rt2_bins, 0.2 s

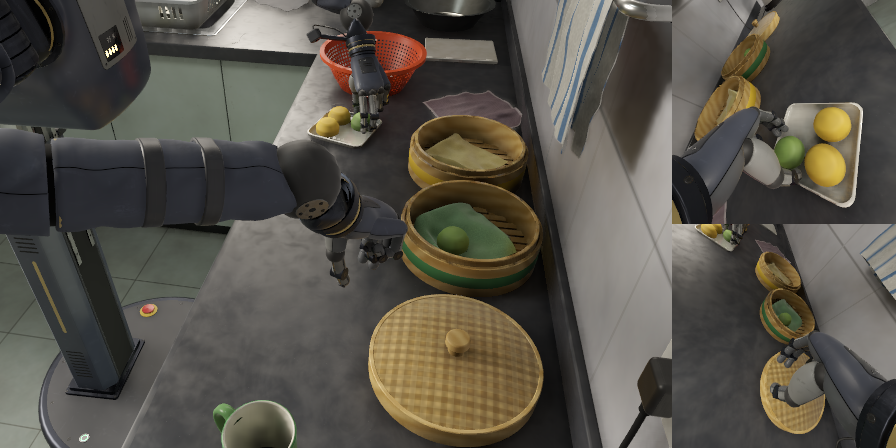R 527 -291 152, 0 0 -100, 58 82 0, 33, tips 15 23 124, 24 70 125, 7 71 125, -10 40 66, -21 39 60. L 486 328 26, 1 0 -100, -38 93 -1, 62, tips 15 -8 124, 24 -85 126, 7 -85 125, -10 -40 66, -21 -39 59. Base. Camera 562 -817 648, -9 77 -63, 99 12 0

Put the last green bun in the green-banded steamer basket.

0 128 128 128 128 128 128 168 128 128 128 128 128 128 128 128 128 128 128 128 128 128 128 128 128 128 128 128 128 116 128 121 128 128 135 128 128 135 128 128 128 128 128 128 128 128 128 128
